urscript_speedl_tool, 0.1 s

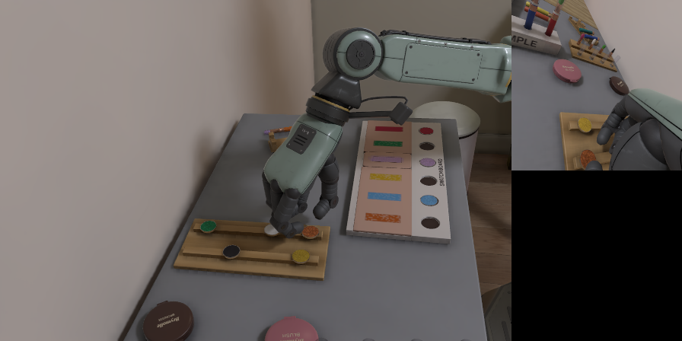R 23 515 572, 0 100 0, -77 0 -64, 14, tips 22 33 129, 23 80 131, 8 52 89, -13 49 79. Base. Camera 548, -6 58 81, 99 11 0

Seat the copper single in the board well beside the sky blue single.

speedl(in_tool([0.000, 0.002, 0.058, 0.00, 0.00, 0.00]), a=5)
rq_move(224)
set_thumb([0.000, 0.000, 0.000])
set_index([0.000, 0.000, 0.000])
set_middle([0.000, 0.000, 0.000])
set_ring([0.000, 0.000, 0.000])
set_base([0.000, 0.000, 0.00])
